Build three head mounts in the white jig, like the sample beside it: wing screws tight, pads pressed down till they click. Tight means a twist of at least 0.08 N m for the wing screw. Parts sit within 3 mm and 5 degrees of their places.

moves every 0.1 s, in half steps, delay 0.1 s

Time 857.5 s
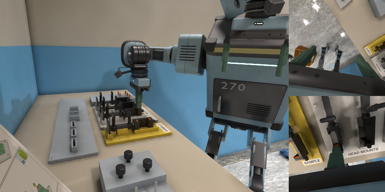C516 R496563430499600500463499593000e481510506 L569516365500600500413500549110e641474342

R500514500
R501514501
hold
hold
R500514500500500500500
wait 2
R500504500
R500492503500500500526
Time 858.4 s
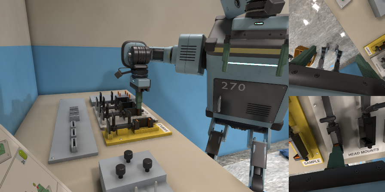C516 R496563430499600500463500593000e481510507 L569516365499600500413500549110e641474342

R493480518500500500500
R486474540
R475478565
R465484584
R462490592
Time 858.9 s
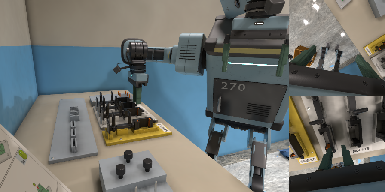C516 R492559439499600500463500593026e486512516 L569516365499600500413500549110e641474342

R463492593
R462496595
R461498593
R461500593
R463502593
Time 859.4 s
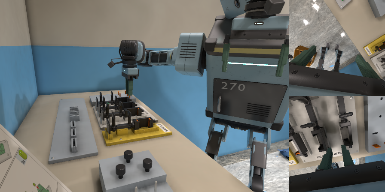C516 R482557465500600499463500593026e504520537 L569516365499600500413500549110e641474342

R463504593e562492542
R462506592e561480541
R462508595
R463512591
R469520574
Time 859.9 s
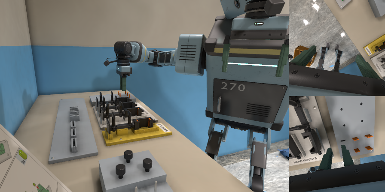C516 R470559493500600499463501593026e524521549 L569516365499600500413500549110e641474342

R477526554
R489520528
R497512508
R500506500
hold
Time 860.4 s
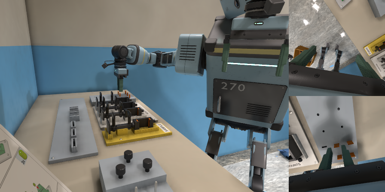C516 R466563503500600499463500593026e527522551 L569516365499600500413500549110e641474342

hold
R499508499
R499514499
R499518499
R499516499
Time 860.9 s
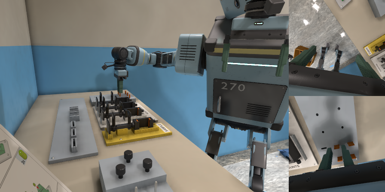C516 R466566503500600500463500593026e527523551 L569516365500600500413500549110e641474342

R500512500
R501508499
hold
R500500500
R499500501500500500474
